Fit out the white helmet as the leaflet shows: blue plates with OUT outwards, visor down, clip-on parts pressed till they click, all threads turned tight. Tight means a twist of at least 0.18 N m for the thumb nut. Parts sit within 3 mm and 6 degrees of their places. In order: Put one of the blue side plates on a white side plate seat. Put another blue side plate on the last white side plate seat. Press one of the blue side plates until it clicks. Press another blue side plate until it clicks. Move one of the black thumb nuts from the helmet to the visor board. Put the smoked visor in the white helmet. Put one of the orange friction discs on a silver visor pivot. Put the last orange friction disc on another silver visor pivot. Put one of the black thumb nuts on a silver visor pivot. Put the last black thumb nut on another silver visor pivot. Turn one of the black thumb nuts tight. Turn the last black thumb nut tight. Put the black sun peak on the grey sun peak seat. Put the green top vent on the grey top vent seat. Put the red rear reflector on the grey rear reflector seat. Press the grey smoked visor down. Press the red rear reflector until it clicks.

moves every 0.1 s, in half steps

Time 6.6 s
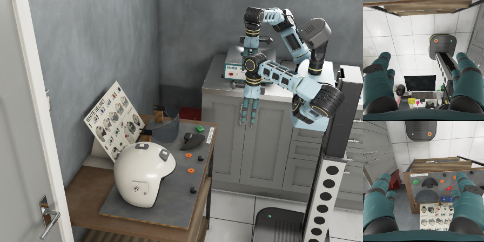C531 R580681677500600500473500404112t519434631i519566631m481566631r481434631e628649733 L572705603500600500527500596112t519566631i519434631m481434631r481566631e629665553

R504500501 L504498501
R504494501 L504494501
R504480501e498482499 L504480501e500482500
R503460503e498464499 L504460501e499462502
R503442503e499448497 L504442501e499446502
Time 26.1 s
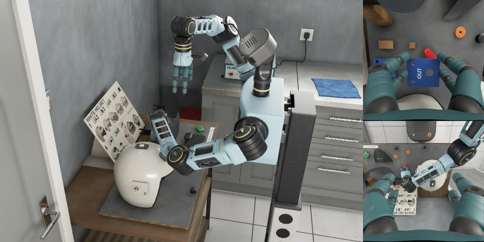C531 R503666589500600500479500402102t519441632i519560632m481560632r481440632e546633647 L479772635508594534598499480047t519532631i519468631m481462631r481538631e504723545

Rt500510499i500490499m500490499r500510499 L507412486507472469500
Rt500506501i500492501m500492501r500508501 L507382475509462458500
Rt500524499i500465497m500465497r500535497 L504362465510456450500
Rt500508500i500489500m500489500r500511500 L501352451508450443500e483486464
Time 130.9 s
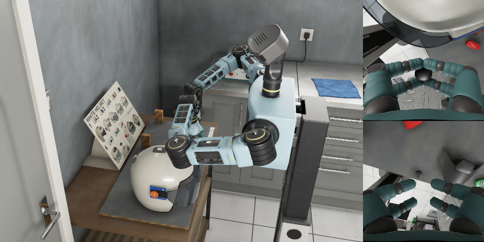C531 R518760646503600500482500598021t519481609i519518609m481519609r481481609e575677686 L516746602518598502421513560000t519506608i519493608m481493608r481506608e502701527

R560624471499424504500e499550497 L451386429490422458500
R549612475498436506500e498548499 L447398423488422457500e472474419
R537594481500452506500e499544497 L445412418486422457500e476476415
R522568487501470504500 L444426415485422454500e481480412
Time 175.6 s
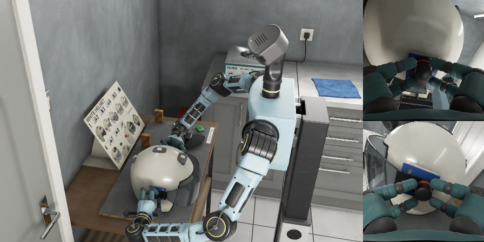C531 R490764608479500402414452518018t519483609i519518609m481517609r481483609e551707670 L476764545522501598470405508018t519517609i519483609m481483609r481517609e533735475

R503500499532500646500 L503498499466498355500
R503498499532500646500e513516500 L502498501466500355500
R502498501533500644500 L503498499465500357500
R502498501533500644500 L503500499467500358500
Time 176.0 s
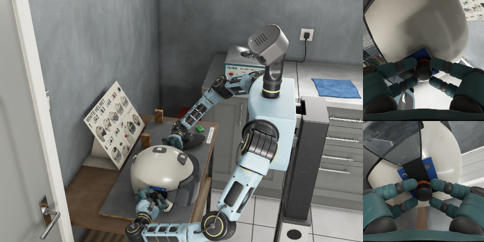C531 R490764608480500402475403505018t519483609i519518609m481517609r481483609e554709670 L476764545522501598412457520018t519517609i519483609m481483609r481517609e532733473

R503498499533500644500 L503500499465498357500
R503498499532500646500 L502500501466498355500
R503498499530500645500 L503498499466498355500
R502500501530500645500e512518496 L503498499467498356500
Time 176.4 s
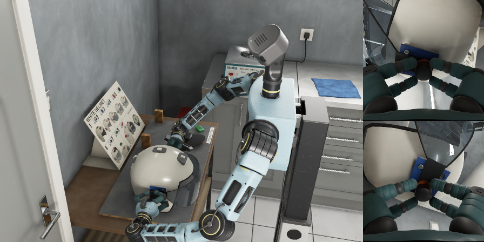C531 R490764608480500402552415489018t519483609i519518609m481517609r481483609e557712670 L476764545522501598409536520018t519517609i519483609m481483609r481517609e530731470

R502500501533502644500 L503498499467500358500
R503498499533502644500 L503498499467500358500
R503498499533502644500 L502500501467500358500
R502500501533500644500 L502498501465498357500
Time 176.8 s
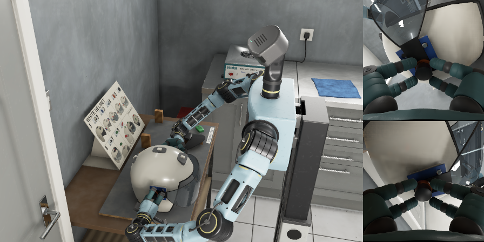C531 R490764608479500402596479480018t519483609i519518609m481517609r481483609e560715670 L476764544522501598462592508018t519517609i519483609m481483609r481517609e528728468

R502500501532500646500e509516493 L502500501466498355500
R502500501532500646500 L503498499466498355500
R503498499532500646500 L503500499467498356500
R503498499533500644500 L503498499467500356500
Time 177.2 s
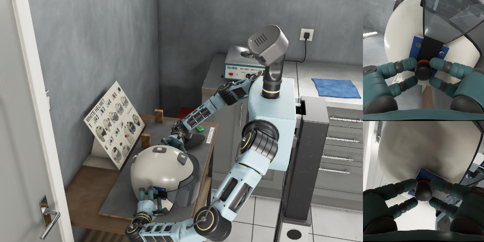C531 R490764608480500402580557483018t519483609i519518609m481517609r481483609e561718669 L476764545521501598539592490018t519517609i519483609m481483609r481517609e526725467

R503498499533502644500 L503498499467500358500
R503498499530502639500 L503498499467500358500
R502500501522500604500e505512491 L503500499467498358500
R502500501513500562500 L502500501468498361500
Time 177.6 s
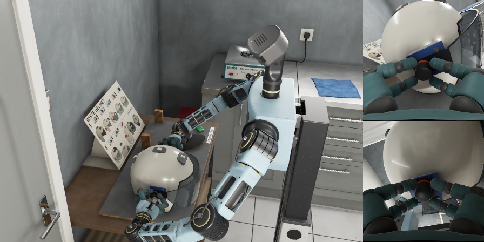C531 R490764608479500402520598496018t519483609i519518609m481517609r481483609e564721668 L476764544522501598591535479018t519517609i519483609m481483609r481517609e524723466

L500498500475498395500
hold
L503498499
L504498499498500493500
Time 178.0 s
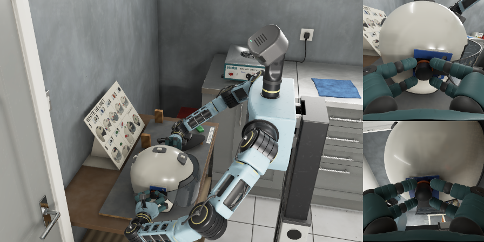C531 R490764608479500402508600498018t519483609i519518609m481517609r481483609e564721668 L475764544522501598597489479018t519517609i519483609m481483609r481517609e522721466

hold
hold
hold
Rt500505500i500495500m500495500r500505500 L502500501t500495500i500505500m500505500r500495500
L502500501502502501500
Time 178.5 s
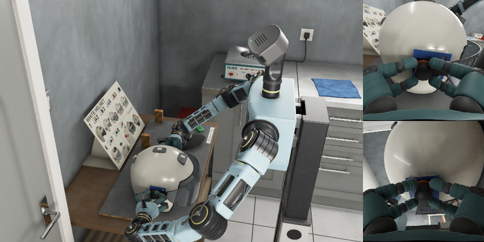C531 R490764608479500402508600498013t519486609i519515609m481515609r481485609e564721668 L476764544522501598597488479013t519514609i519485609m481485609r481515609e523721466

Rt500505500i500495500m500495500 Lt500495500i500505500m500505500
R504498501498498493500t500505500i500495500m500495500r500505500 L503500499502502507500t500495500i500505500m500505500r500495500
R504498501492498459500t500505500i500495500m500495500r500505500 L503500499510500542500t500495500i500505500m500505500r500495500
R503498499483500419500t500505500i500495500m500495500 L501498498519500582500t500495500i500505500m500505500
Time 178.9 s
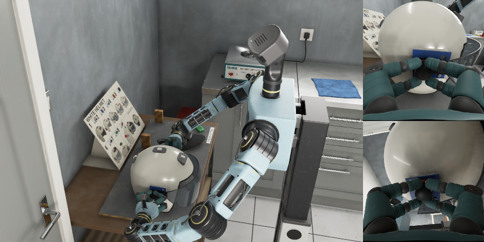C531 R490764608480500402518598496002t519491610i519510609m481510609r481490609e564721668 L476764544522501597597499478002t519509609i519490609m481490609r481510609e522721466

R503498499477500389500t500499500i500495500m500495500r500505500 L502500501528500615500t500495500i500499500m500505500r500495500
R503498499472500373500t500499499i500495500m500501500r500505500 L502500501531500631500i500499500m500505500r500495500
R503498499472500368500t500501499i500500499m500499499r500501500e482482504 L502500501533500636500t500499499i500501499m500501499r500500499
R503498499470500366500t500505497i500497497m500496496r500502497 L500498500533502638500t500498498i500506497m500503497r500497497
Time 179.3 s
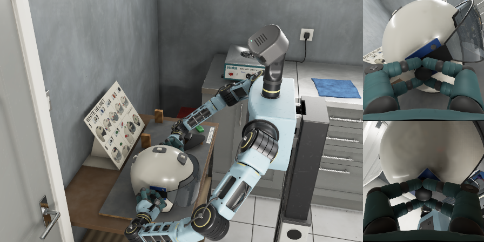C531 R490764608480500402576563484000t519491609i519507609m481509609r481493609e562719669 L476764544522501598574565483000t519506609i519490609m481493609r481508609e524723467

R503498499472500366500t500507496i500494495m500492494r500505495 L502498501533502638500t500496496i500510494m500507494r500494494
R503500499472500366500t500507495i500492493m500490493r500507494 L502498501533502638500t500495495i500510493m500508493r500491493
R502498501472500366500t500506496 L503500499535500638500r500492494
R502498501472500366500i500493495r500507495e482482504 L501500498535500638500t500495496i500509494m500508494r500492494
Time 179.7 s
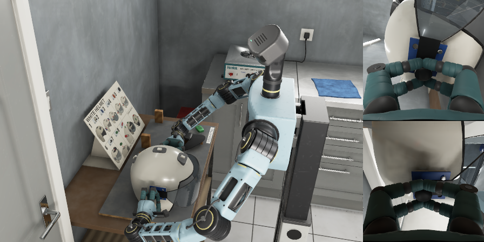C531 R490764607480500402598503480000t519495607i519504607m481505607r481495607e560716670 L476764545523501597518598495000t519505608i519493608m481495608r481507608e526726468

R501498503470500366500r500506496 L501500498535500638500
R501498503470500366500t500505498 L501498498533500638500
R501498503470500366500m500494496 L501500498533500638500
R502498501472500366500 L501500498533500638500
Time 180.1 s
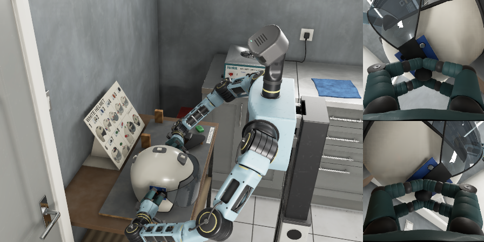C531 R490764608480500402573434485000t519496608i519504607m481504607r481496607e558713670 L476764545522500597446583512000t519505608i519493608m481495608r481507608e528729469

R502498501472500366500e481480499 L501500498533500638500
R502498501472500373500 L503498499533500638500
R502498501481500408500 L503498499533500638500
R502498501488500446500t500505496i500493495m500493495r500506495 L503500499533500638500
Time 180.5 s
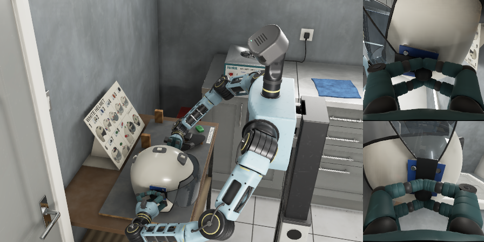C531 R490764608480500402514401497000t519496608i519504607m481504607r481496607e555711670 L476764545522501598405521521000t519505608i519493608m481495608r481507608e530731471

L501500498533502638500
L501500498533502638500
L501500498535502638500
L501500498533500631500
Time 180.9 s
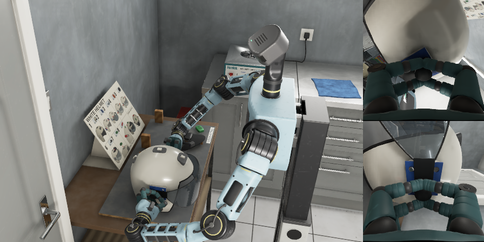C531 R490764608480500402505400499000t519496608i519503607m481504607r481496607e555710670 L476764545523501597423439518000t519505608i519493608m481495608r481507608e531733473

L501500498524500596500
L501500498514500556500
hold
hold
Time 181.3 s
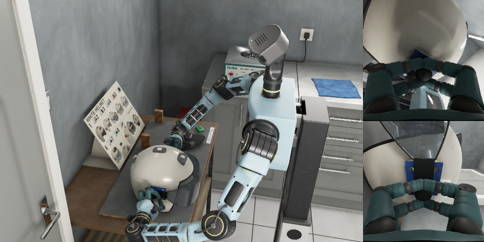C531 R490764608480500402505400499000t519496608i519503607m481504607r481496607e555710670 L476764545523501597448416513000t519505608i519493608m481495608r481507608e532734475

hold
hold
R502500501494500475500 L501498498506500524500
R502500501490500447500 L501498498513500547500
R502500501484500426500 L501498498518500568500
